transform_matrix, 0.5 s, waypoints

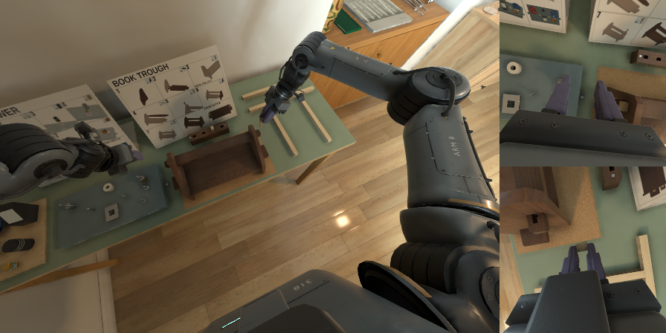R 590 -253 127, 2 45 -89, 100 -3 1, 17. L 574 253 195, 42 -1 -91, -3 -100 0, 40. Base. Camera 211 -22 705, 33 -14 -93, -39 -92 0
right matrix: 0.020 1.000 0.021 0.590 0.890 -0.028 0.455 -0.253 0.455 0.010 -0.890 0.127; gripper: 0.017
left matrix: 0.905 -0.028 0.425 0.574 -0.026 -1.000 -0.010 0.253 0.425 -0.002 -0.905 0.195; gripper: 0.040
base: 0.000 0.000 0.000

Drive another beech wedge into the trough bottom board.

right matrix: 0.033 0.999 -0.013 0.493 0.888 -0.024 0.459 -0.231 0.458 -0.026 -0.888 0.123; gripper: 0.000
left matrix: 0.905 -0.026 0.424 0.573 -0.024 -1.000 -0.010 0.253 0.424 -0.001 -0.906 0.194
